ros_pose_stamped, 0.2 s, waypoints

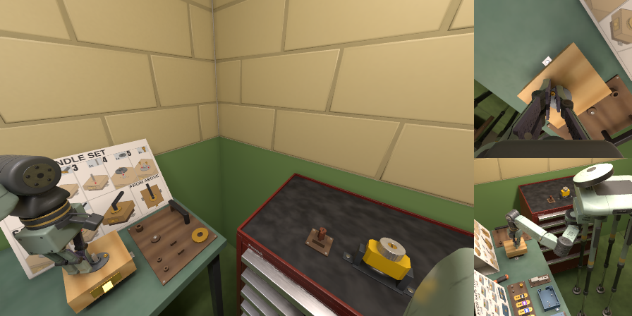R 636 119 88, 0 0 -100, 88 -47 0, 8. Base. Camera 232 -52 475, 75 -51 -42, -57 -82 0
pose: {position: {x: 0.6360, y: 0.1190, z: 0.0881}, orientation: {x: 0.859, y: 0.512, z: 0.000, w: 0.001}}
gripper: {position: 0.0077}
base: {forward: 0.0000, left: 0.0000, turn_left: 0.000}

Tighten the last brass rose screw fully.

pose: {position: {x: 0.6346, y: 0.1197, z: 0.0881}, orientation: {x: 0.795, y: 0.607, z: 0.000, w: 0.001}}
gripper: {position: 0.0000}
